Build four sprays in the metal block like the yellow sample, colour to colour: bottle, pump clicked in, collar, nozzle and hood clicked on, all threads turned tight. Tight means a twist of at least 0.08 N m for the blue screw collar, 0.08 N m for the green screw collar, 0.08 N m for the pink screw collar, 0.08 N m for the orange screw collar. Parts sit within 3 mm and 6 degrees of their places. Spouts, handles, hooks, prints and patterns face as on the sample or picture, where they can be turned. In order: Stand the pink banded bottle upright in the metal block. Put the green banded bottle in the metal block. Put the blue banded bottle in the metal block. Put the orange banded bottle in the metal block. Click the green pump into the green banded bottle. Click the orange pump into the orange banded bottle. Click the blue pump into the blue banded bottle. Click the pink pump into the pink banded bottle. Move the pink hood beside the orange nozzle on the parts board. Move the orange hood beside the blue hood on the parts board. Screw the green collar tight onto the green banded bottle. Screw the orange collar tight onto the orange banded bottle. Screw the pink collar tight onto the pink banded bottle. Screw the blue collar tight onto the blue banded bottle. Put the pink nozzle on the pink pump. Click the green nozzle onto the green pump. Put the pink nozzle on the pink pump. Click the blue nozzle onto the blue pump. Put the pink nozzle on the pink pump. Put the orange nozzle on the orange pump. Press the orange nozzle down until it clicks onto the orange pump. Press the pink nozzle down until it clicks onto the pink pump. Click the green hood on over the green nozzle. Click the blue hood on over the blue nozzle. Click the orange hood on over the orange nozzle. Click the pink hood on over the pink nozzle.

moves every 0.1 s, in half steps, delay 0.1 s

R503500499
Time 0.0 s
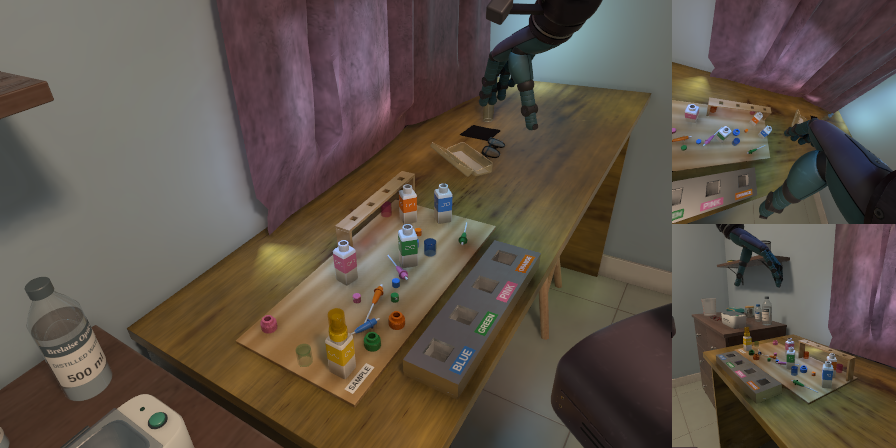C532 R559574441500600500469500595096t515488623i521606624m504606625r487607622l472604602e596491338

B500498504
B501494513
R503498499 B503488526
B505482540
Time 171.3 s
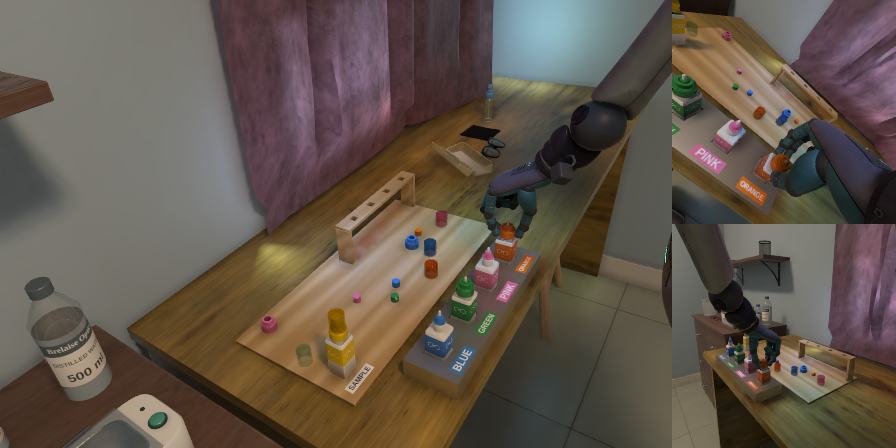C532 R565633448500600500413500550023t515526625i524564626m507564626r490540566l478539560e639508441

Rt501515496i499493498m500496498r500500497l501500497
R501498498500508500500t501516496i499492498m499494498
R501498498500520500500t501516495i499491497m499493497r500500497l501500497e494502504
R498498499500552500500t501515496r500500497l501501497
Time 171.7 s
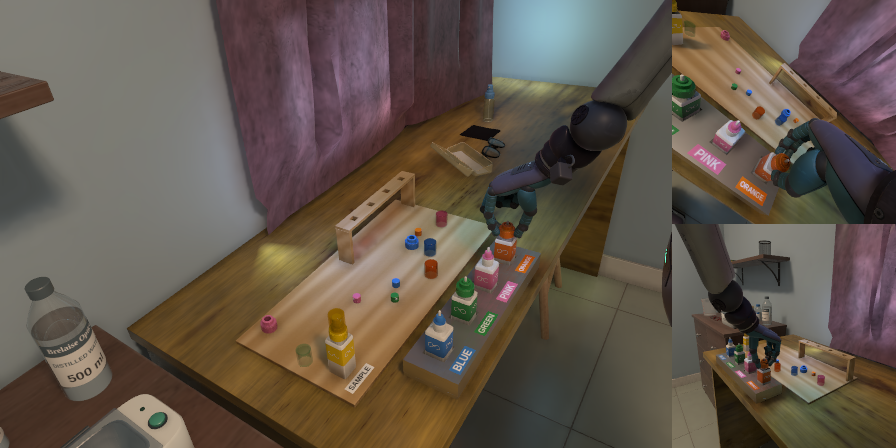C532 R565633448500600500415500552021t515528625i524563626m506564625r490540563l479539557e639508441

R499500497500582500500
R499500497500610500500t502516495m500492497r500500497l500500498e418522532
R501500498500626500500t503517495i498491497r500500497l500500498
R503500499501634498500l500500498e399546537
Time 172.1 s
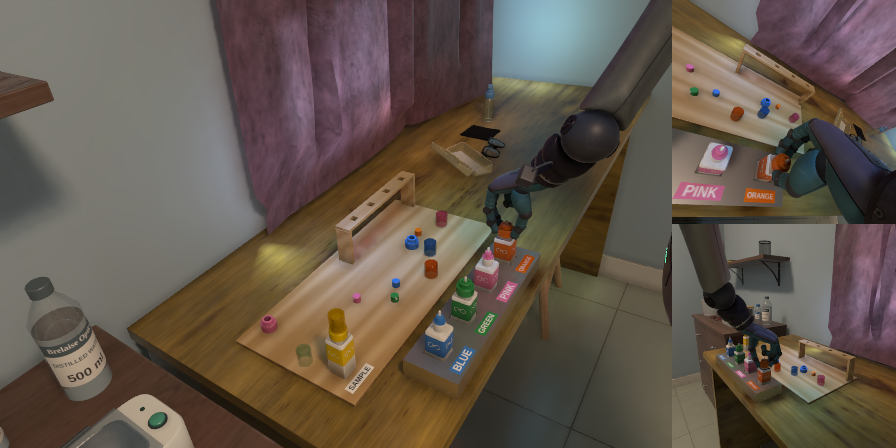C532 R564633448499600499449500586020t514528624i524562625m506564625r490540560l479540554e631509444

R503500497501636498500r500501497l500501498
R502500494501638496500e408558530
R502500494501638498500
R500500496501638498500e441562524
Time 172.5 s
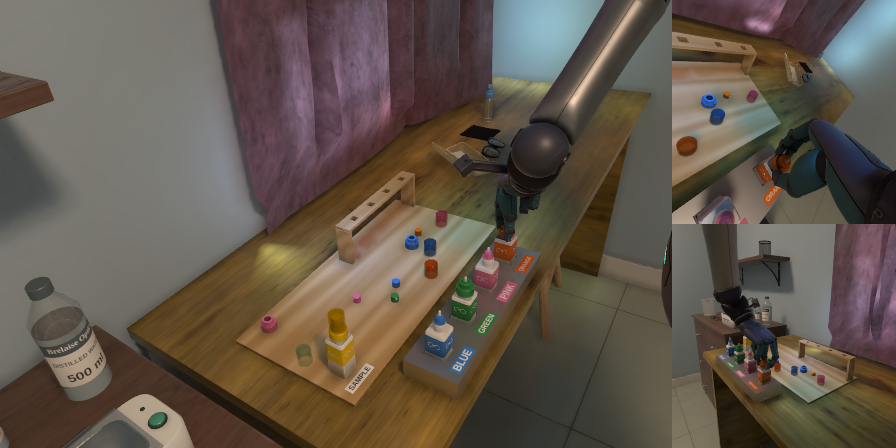C532 R565633448499600500526500596020t514528624i524562625m506564625r490541557l479540552e616517450

R501498496501638498500r499501499l500501499
R500498496499638497500
R500500496498638499500e492552516
R499500497500638500500r500502499
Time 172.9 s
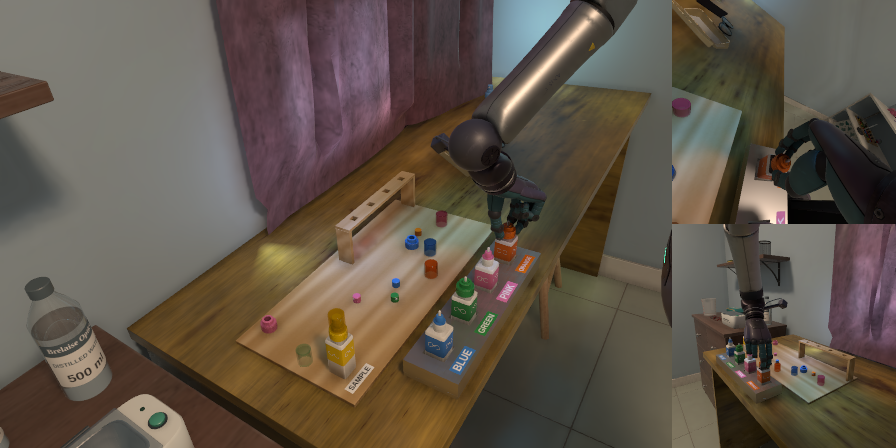C532 R565633448500600500588500547020t514528624i524562625m506564625r490541556l478541551e607526453

R501500498500638500500
R500500500500638500500e538542513
R500500500500638500500
R500500500499636502500
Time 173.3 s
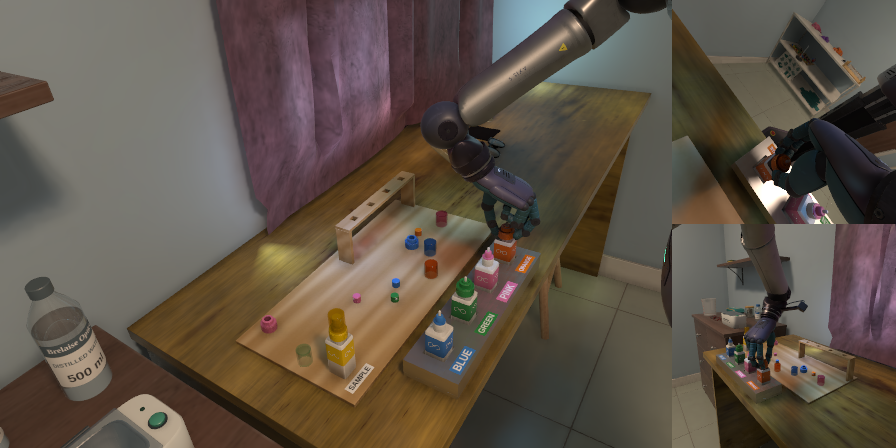C532 R565633447500600501594500467020t514528624i524562625m506564625r490543556l478541551e610534456

R500498500499636502500
R501498498499636502500e596518497
R501500498500636500500
R501500498500628500500
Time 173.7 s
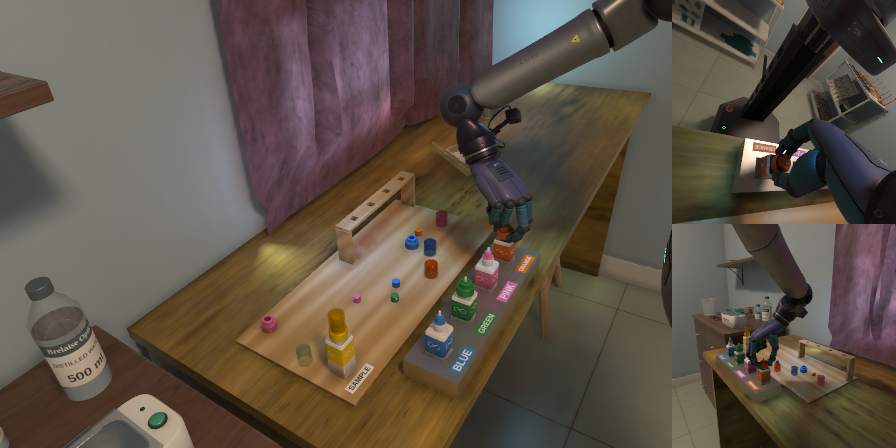C532 R565633447500600500541500409020t513529624i524562625m506564625r490543556l478541551e622538456

R500498500499616502500t506517496
R500498500499586502500
R500498500499556502500t509516496m500491497
R499498497500528500500
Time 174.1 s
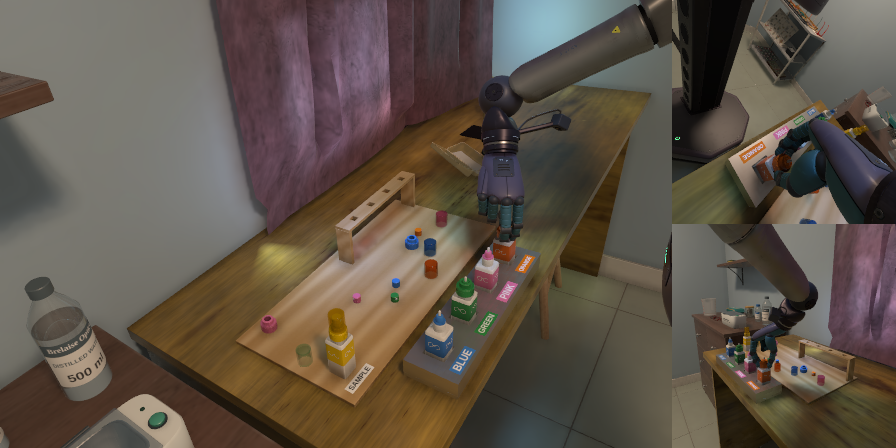C532 R565633448500600499480500402019t511529624i524561625m506565625r490543556l478541551e638538453

Rt511516495i498493498m499490496
hold
hold
Rt509513497i499495498m500492497
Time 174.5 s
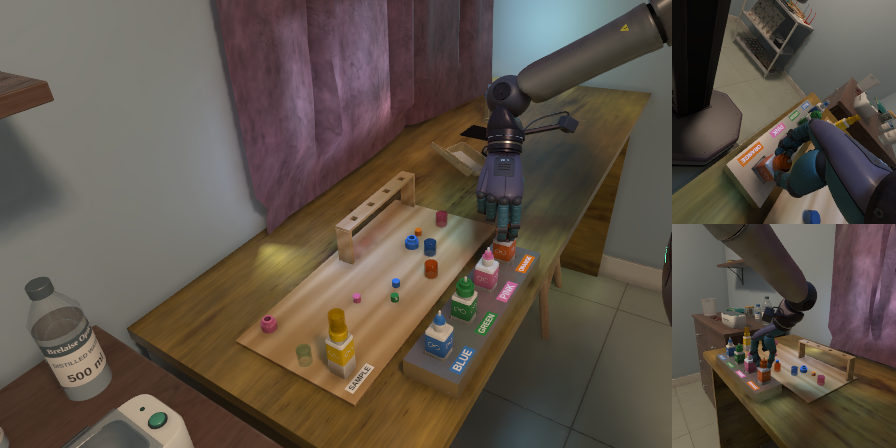C532 R565633447500600499472499404019t512529624i524561625m506565626r490543556l478541551e641538452

R501498498502498501500t498504499i500499499m500497499
R501486498t494498500i501502500m501501500
R496470499502494501500t494496500i500504501m500503500
R480458492500482500500t496495500i500506501m500505500
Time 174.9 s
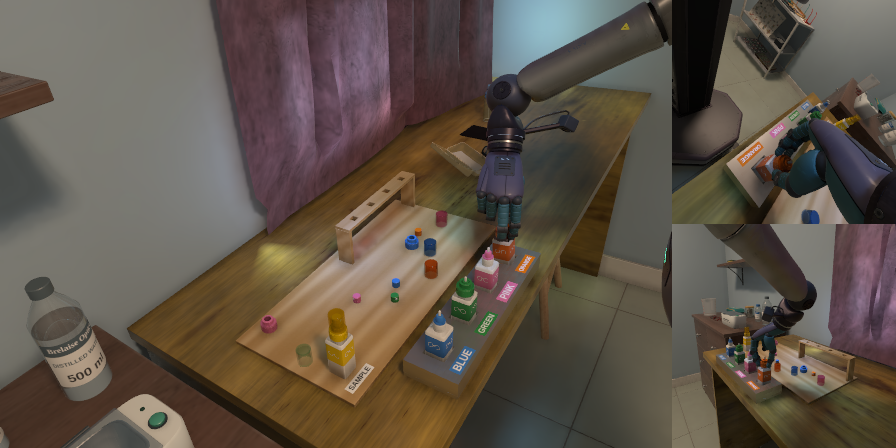C532 R565632448500600500472500404021t513528624i524561625m507567626r490543556l478541551e641537452

R458458486500464500500t500491500i500512500m500509499r500498504l500500503
R427476478500436500500t503494500i500510500m500506500r500499504l500499503
R400498471500412500500i500506500m500502500r500498507l501498506
R381514464500396500500t503500500l500499504
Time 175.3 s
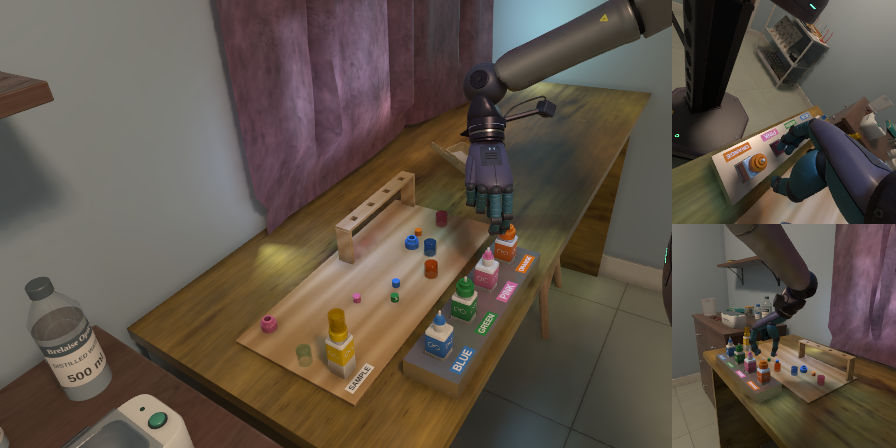C532 R557627446500600500497500400038t513520624i524573625m507574625r490542559l478541553e633535454

R374520461500390500500r500500504l500500503
R372520460500388500500r500500502l500500502
R372522460500388500500r500500502
R372522460502388501500
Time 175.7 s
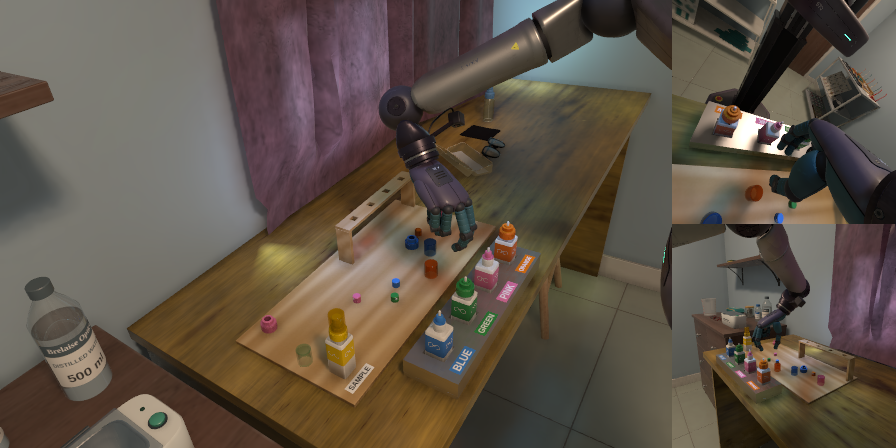C532 R535630440500600499558499419038t515521624i524573625m506573626r490541564l478540558e600541456

R372522460502386501500r500500502l501500501
R374520461502386501500r500499501
R374520461502386501500
R373520463502388501500l500499501
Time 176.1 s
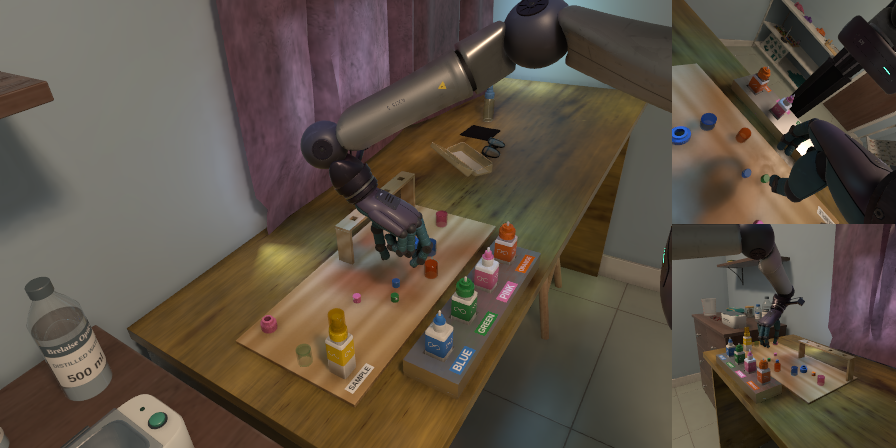C532 R513634433500600499596500473037t515521624i524573625m506573626r490540566l479540559e568547444

R373520463502388501500
R372520464502386501500
R372520464502386501500
R372520464501386503500
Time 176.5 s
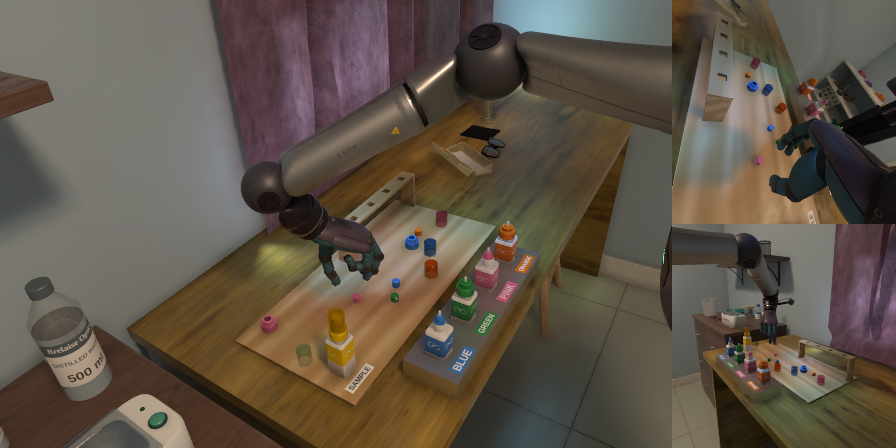C532 R490638427501600499592499538037t515521624i524573625m506573626r490540566l479539560e547551426

R372520464501386503500
R374520465501388503500
R380520467501392503500
R400516475501410503500
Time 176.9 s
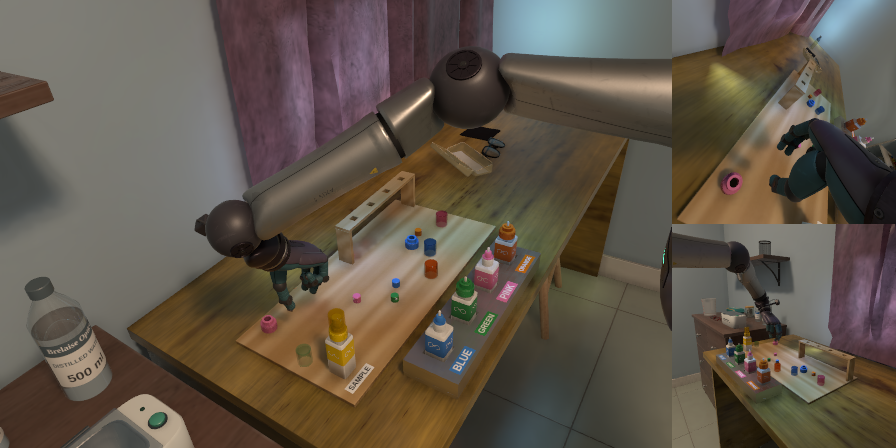C532 R468642421501600500549500587037t515521624i524573625m506573626r490540566l479539560e537553410

R425510483501430503500
R456506491500458504500
hold
R496500500499494502500
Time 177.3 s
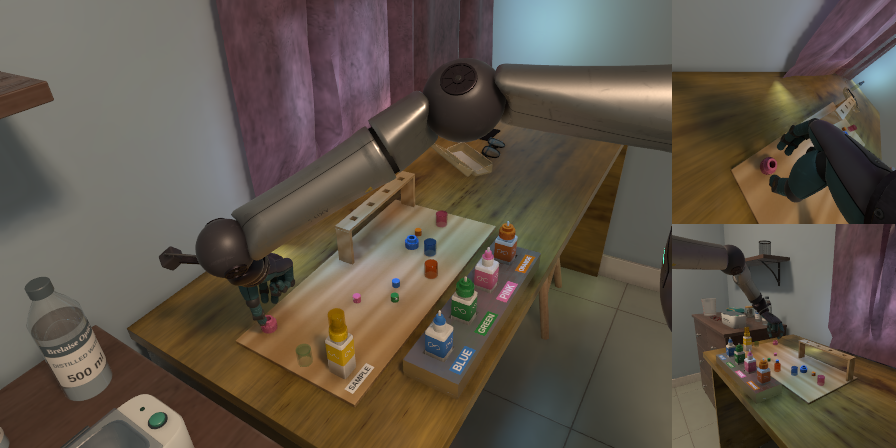C532 R456644417501600501512499599037t515521624i524573625m506573626r490540566l479539560e534555404

hold
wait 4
R504498501
R506498502
hold
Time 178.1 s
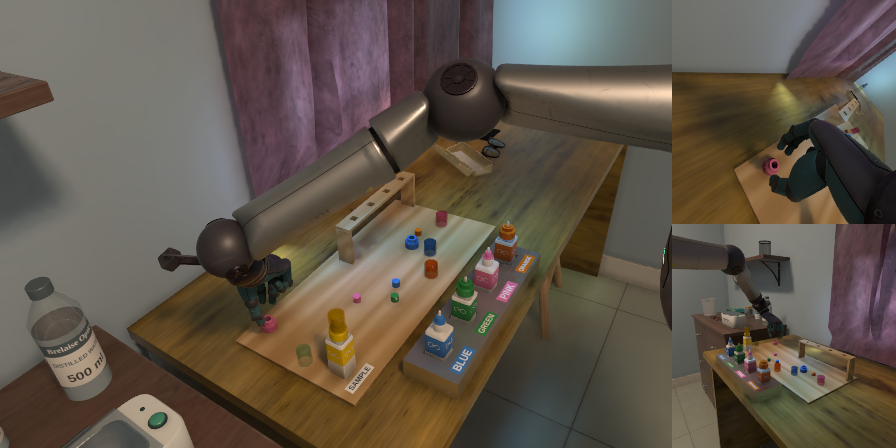C532 R455644417501600500511500599037t515521624i524573625m506573626r490540566l479539560e534555404

hold
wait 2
R504500501
R504504501499500502500
R506516502
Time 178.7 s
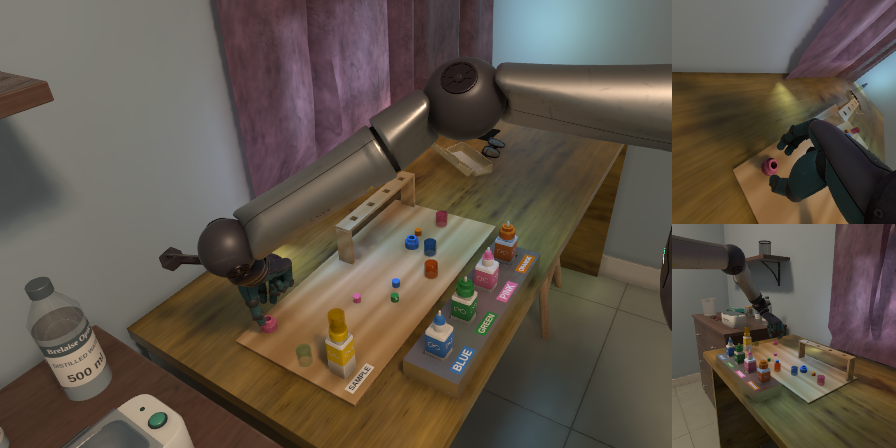C532 R456644418500600500511500599037t515521624i524573625m506573626r490540566l479539560e534555405

R506526502
R504534501
R502536501
R502528501
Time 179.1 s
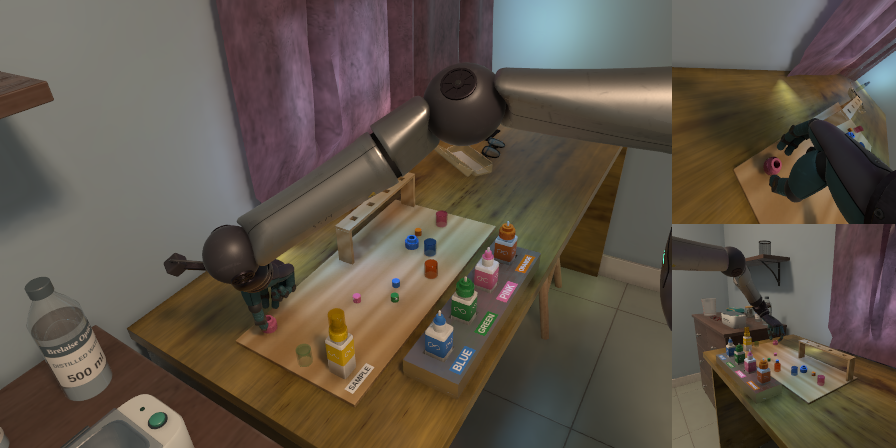C532 R456648418500600500511500599037t515521624i524573625m506573626r490540566l479539560e534557405

R504518501t500505500i500495500m500494500
hold
R502500501500502500500t500505500i500495500m500494500
Rt500504500i500495500m500494500
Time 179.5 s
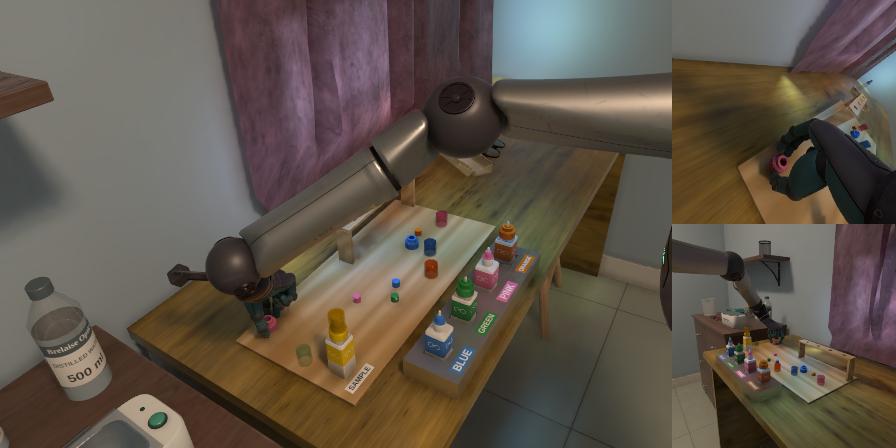C532 R456652418500600500511500599030t515524624i524570625m506569626r490540566l479539560e534560404

Rt500504500i500495500m500494500
Rt500504500i500495500m500494500
Rt500499500i499494500m500499499
Ri499497500
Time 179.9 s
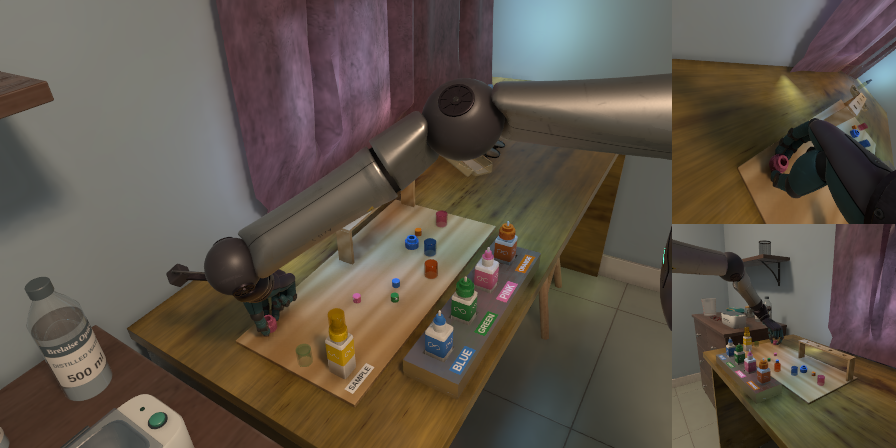C532 R456652418500600500512500599022t515527625i524564626m507563626r490540566l479539560e534561403

Rt500507498i499498499m500496498
Rt501513497i499498498m500494498r500500497l501500498
Rt501509498i500499499m500496499
R508496501499498502500t501509498i500497499m499496499r500500497l501500497
